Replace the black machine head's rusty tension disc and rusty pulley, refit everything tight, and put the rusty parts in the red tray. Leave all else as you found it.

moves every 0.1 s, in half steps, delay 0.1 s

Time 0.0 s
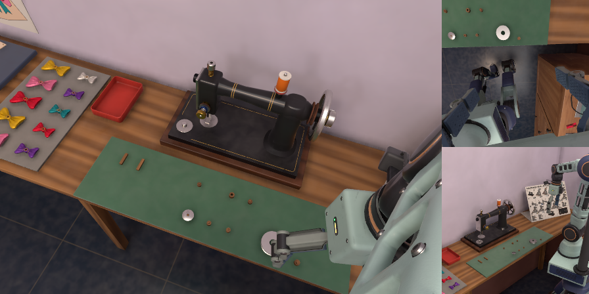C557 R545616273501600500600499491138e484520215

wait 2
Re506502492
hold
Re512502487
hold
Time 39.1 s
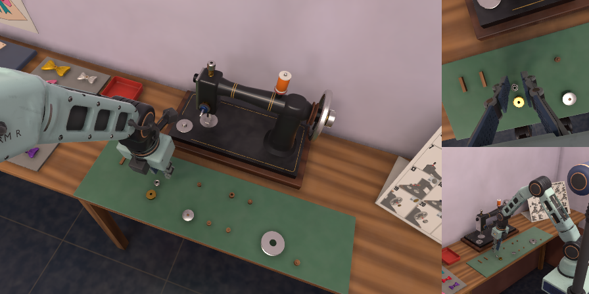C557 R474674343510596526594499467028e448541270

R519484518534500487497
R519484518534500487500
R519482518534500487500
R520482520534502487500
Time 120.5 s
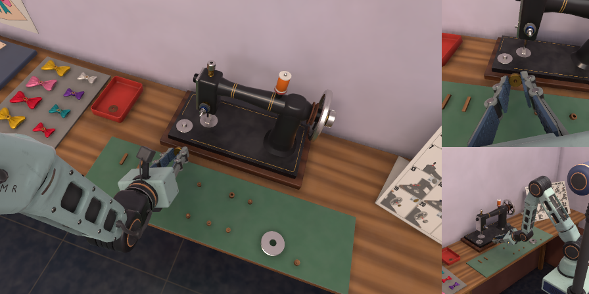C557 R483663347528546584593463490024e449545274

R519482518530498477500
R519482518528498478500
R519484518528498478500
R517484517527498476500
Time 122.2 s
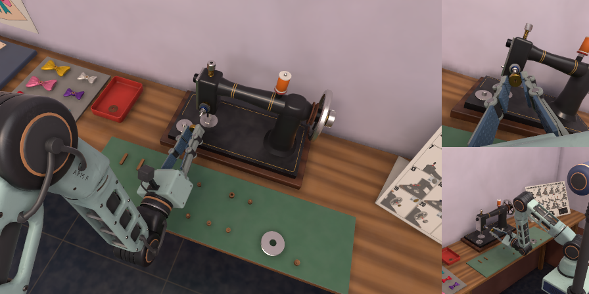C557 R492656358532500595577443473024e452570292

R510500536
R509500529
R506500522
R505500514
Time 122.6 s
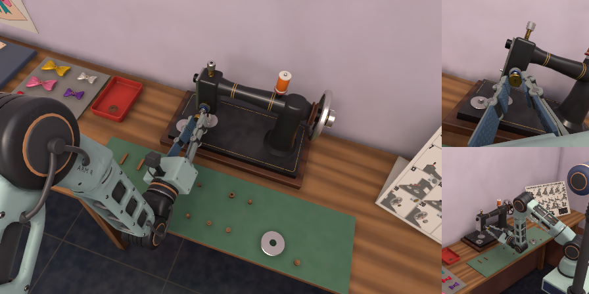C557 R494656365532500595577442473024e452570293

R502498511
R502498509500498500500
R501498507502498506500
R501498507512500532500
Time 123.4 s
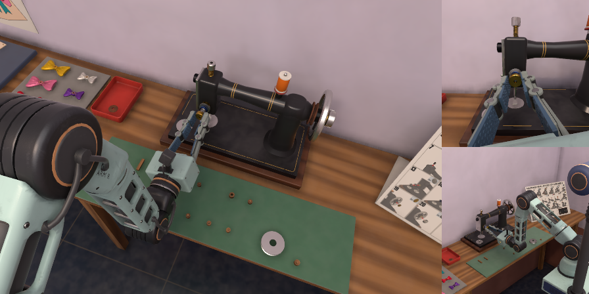C557 R495656367533500595594486468024e463569289

hold
hold
R500500500500500500500
hold
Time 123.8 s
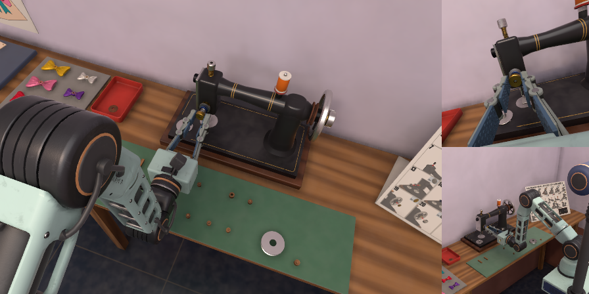C557 R495656367532500595595499468024e464569289

hold
hold
R498502501500500500515
R500500500500500500505
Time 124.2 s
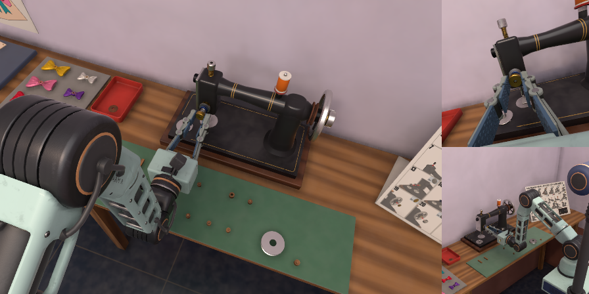C557 R495656367532500595595499468025e464569289

R500500500
hold
R500502500
R500512503
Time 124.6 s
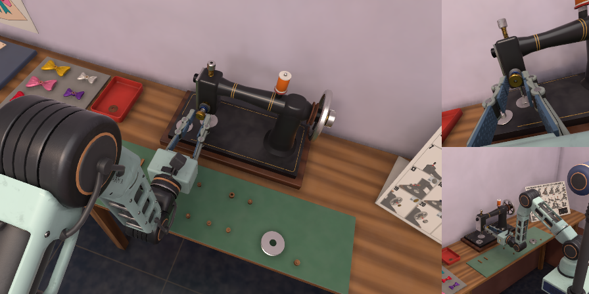C557 R495656367532500595595499468029e464569289

R502524506501500502500
R508522503
R516508497
R513474494
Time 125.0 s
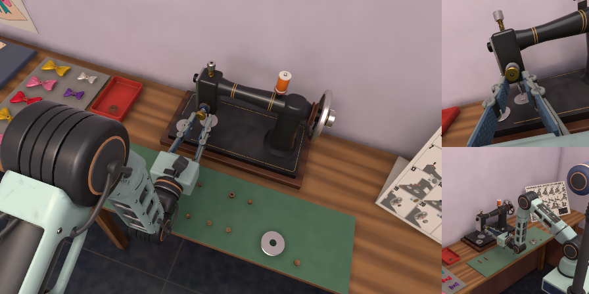C557 R496660367531500595595500469030e466573290

R510446496
R494448500
R478478506
R475522508
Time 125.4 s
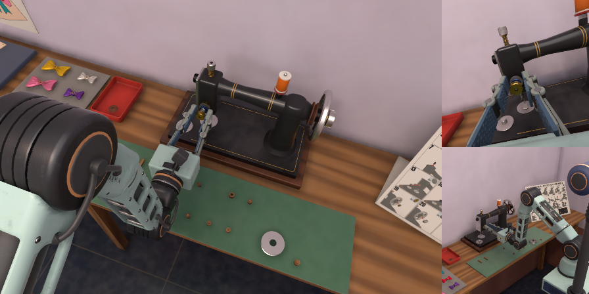C557 R494652368532500595595500468029e463565287

R488554505
R501552502
R519520494
R523478493
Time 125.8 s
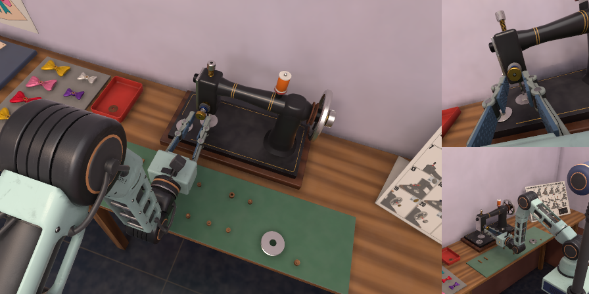C557 R495659367532500595595500468029e465572290

R513448497
R496450501
R478478506
R475520508
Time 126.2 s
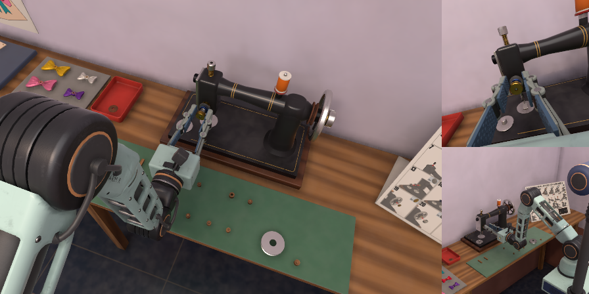C557 R494652368532500595595500468029e463565287

R487552506
R501554502
R519522494
R522478492
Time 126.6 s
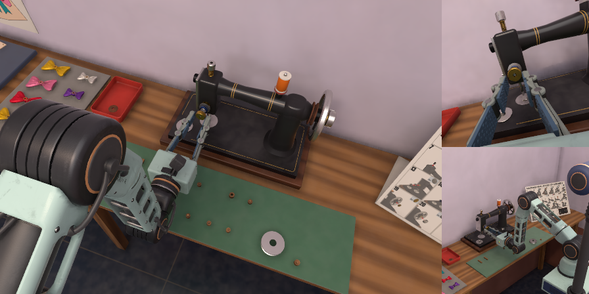C557 R495659368532500595595500468029e465573290

R512448495
R496450501
R478478506
R475522508
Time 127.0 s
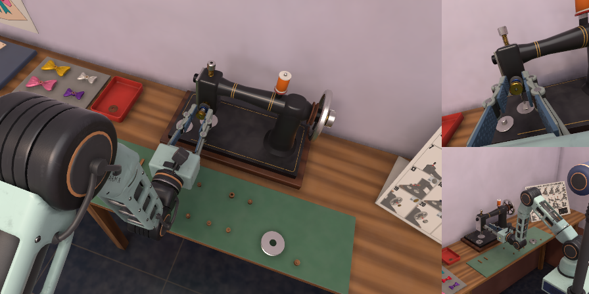C557 R494652368532500595595500468029e463565287

R488554505
R503552500
R519520494
R523478493
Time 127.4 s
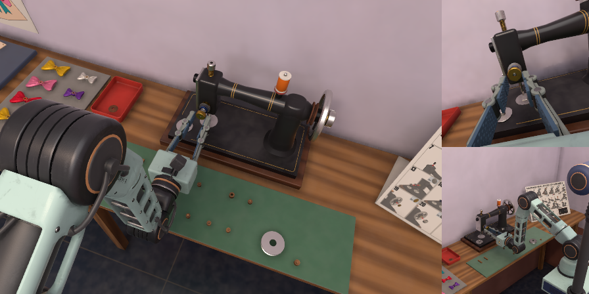C557 R496659368532500595595500468029e465573290

R512448495
R496450501
R478478506
R475522508
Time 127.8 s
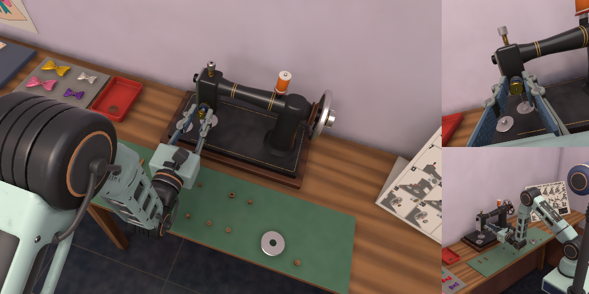C557 R494652368532500595595500468029e463565287

R488554505
R501552502
R520522496
R523478493
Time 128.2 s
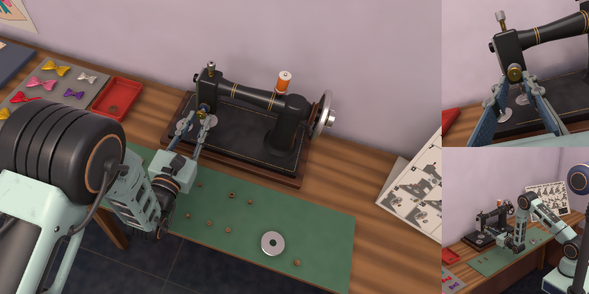C557 R496659368532500595595500468029e465573291

R512448495
R494450500
R478478506
R475520508
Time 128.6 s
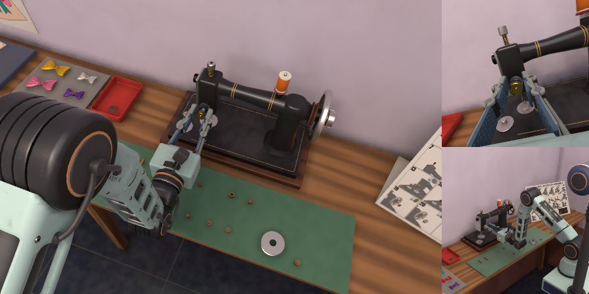C557 R494652368532500595595500468029e463565287

R487552506
R501552502
R519522494
R523478493
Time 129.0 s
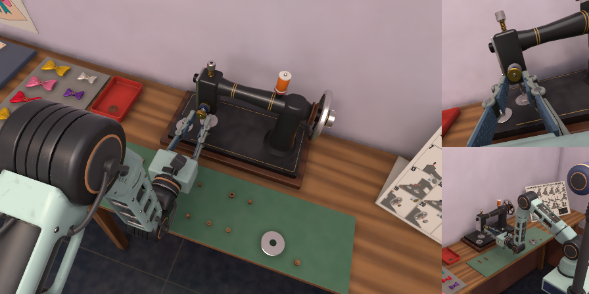C557 R496659368532500595595500468029e465573290

R513448497
R496450501
R478478506
R475522508
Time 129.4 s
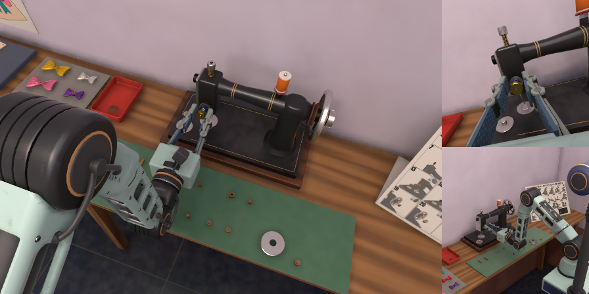C557 R494652368532500595595500468029e463565287

R488552505
R503552500
R519522494
R523494493
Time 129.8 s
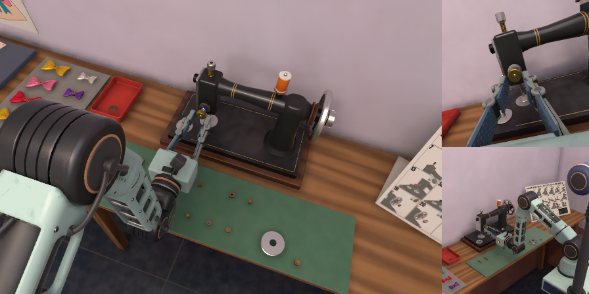C557 R496659368532500595595500468029e465573291

R513474497
R503470500
R494482502502502499470
R493494504
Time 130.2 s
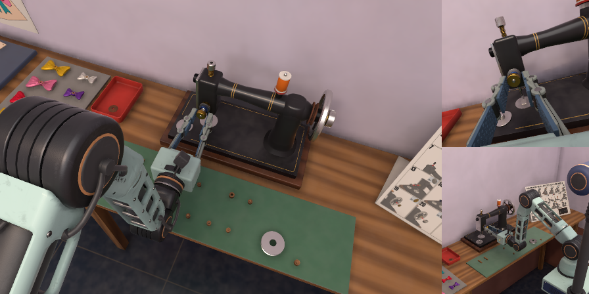C557 R496656368532501595595500468029e464569289

hold
hold
R500500500503500503500
R500500500510500526500
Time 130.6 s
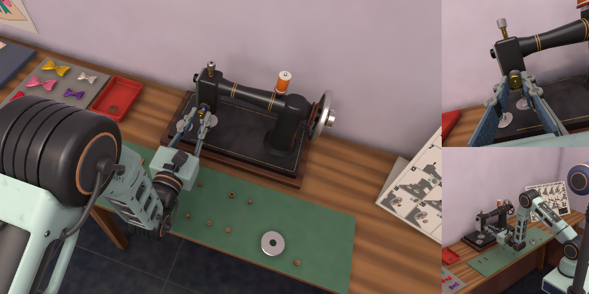C557 R495656368532500595595500468024e464569289

R498500501517500556500
R498500501523500572500
R498500501526500575500
R497500500518500554500
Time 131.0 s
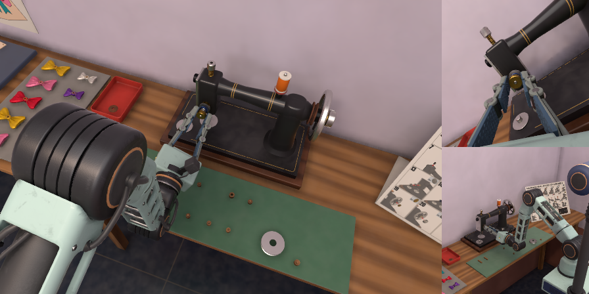C557 R495656369532500595582550472024e474569285

hold
hold
R500500500500500500500
hold
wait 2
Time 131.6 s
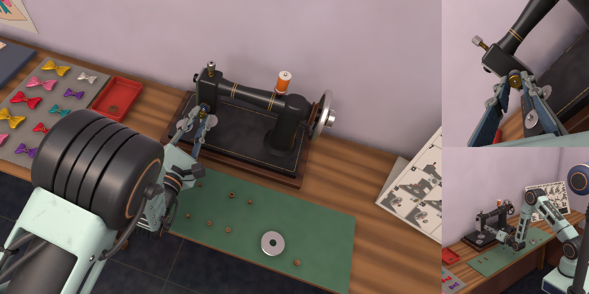C557 R495656369532500595578557473023e475569284

R500500500500500500514
R500500500500500500511
hold
hold
hold
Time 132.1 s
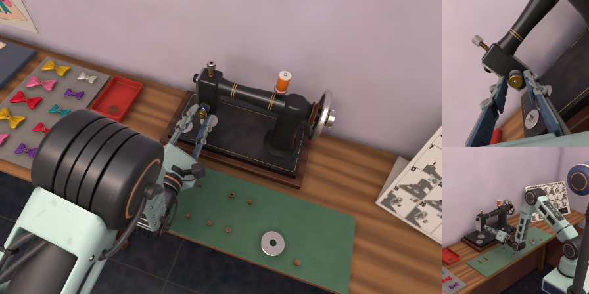C557 R495656369532500595578557473035e475569284

R498500494
R494498484
R492498475498498501500
R491498468494498500505
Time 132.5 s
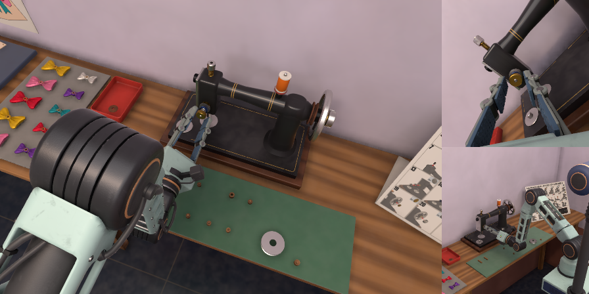C557 R494656365532501595578557473035e475568284

R491498465487500498500
R490496464480500496500
R491496468475498495500
R492494473468498496500
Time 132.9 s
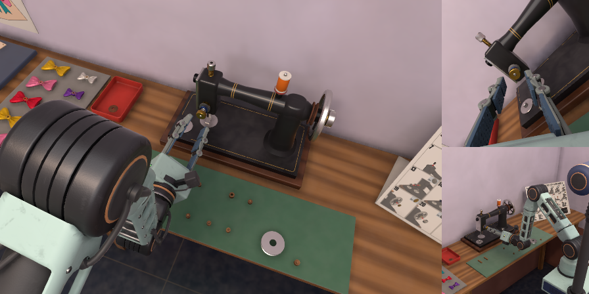C557 R492655358531513594579551466040e472559279

R493494477464498495500
R492494478464498495500
R492494478464498495505
R493492477464498495504
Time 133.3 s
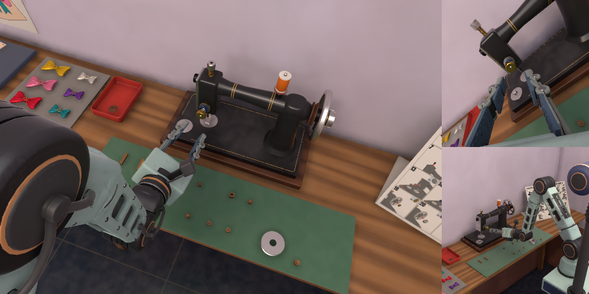C557 R490653353531537588582537456042e464543268

R493492477464498495500
R493494477465496496500
R492494478465494499500
R493492477463490500503
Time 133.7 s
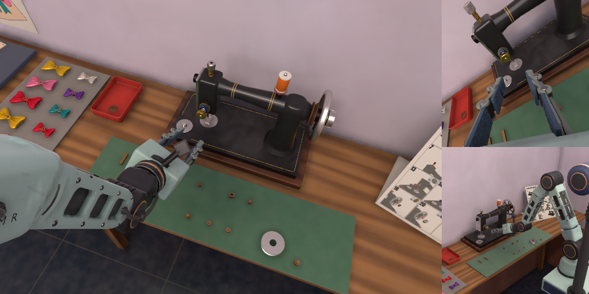C557 R489652348530558576584522450044e456533256

R490492479464488502500
R492494478467486502504
R492494478467486502500
R493492477466486503500
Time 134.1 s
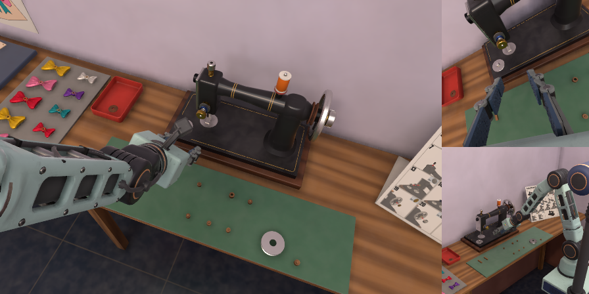C557 R487650343522576561589510455049e453528248

R490492477466484503500
R493492477466484503500
R493494480471486504500
R494494481476490503505
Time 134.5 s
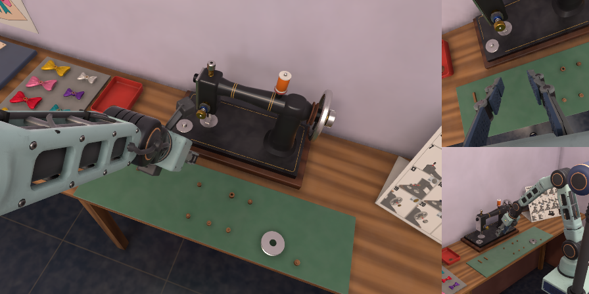C557 R485648338514589543593503464049e454528246

R494496484480492501500
R496498490486494502500
R499500496491496502500
hold
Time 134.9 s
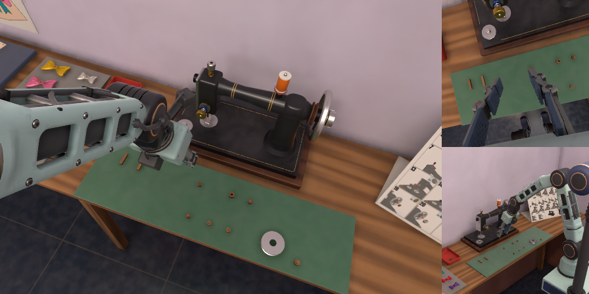C557 R485648336511594532595500468054e455528247

hold
hold
R500500500500500500503 B501499500
R500500500500500500503 B502495500
R500500500500500500496 B505489500
